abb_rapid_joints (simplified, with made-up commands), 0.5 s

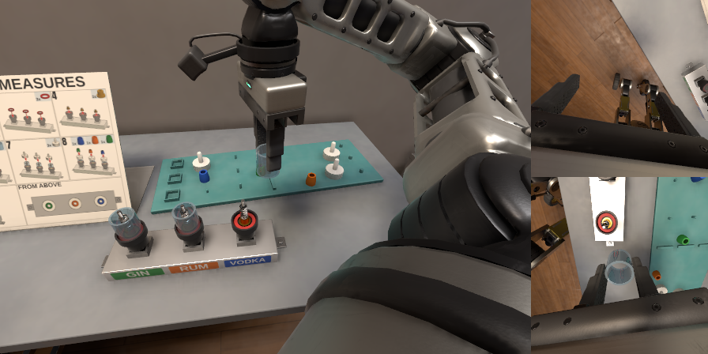R joints 105 74 -74 131 113 -110 -2, 291 -278 1081, 0 -1 -100, 90 -44 1, 36. L joints 140 40 -122 83 -54 98 -145, 452 251 1178, 0 0 -100, 0 -100 0, 110. Torso joints 402. Base. Head -47 41. Camera 98 -62 1284, 51 -56 -65, -74 -68 0
T_ROB_R: MoveAbsJ [104.9,74.0,-74.4,130.7,113.2,-109.8,-2.5], v10, fine, tool0;
T_ROB_R: g_MoveTo 36.2;
T_ROB_L: MoveAbsJ [140.4,39.9,-122.2,83.2,-54.3,98.5,-144.9], v10, fine, tool0;
T_ROB_L: g_MoveTo 110.0;
Set_torso [401.9];
Set_base [0.0,0.0,0.0];
Set_head [-47.3,40.6];

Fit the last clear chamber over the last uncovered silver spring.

T_ROB_R: MoveAbsJ [97.6,66.4,-80.2,135.3,104.1,-99.7,6.7], v200, fine, tool0;
T_ROB_R: g_MoveTo 33.1;
T_ROB_L: MoveAbsJ [140.4,40.0,-122.2,83.2,-54.3,98.4,-144.9], v10, fine, tool0;
Set_base [-0.2,0.0,0.0];
